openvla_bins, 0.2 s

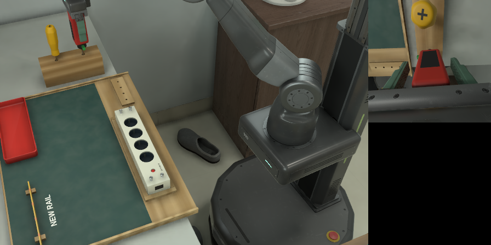R -321 -283 1337, -1 71 70, -43 -64 64, 78. Camera 910, 0 -71 -71

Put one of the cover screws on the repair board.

128 117 117 128 128 128 181
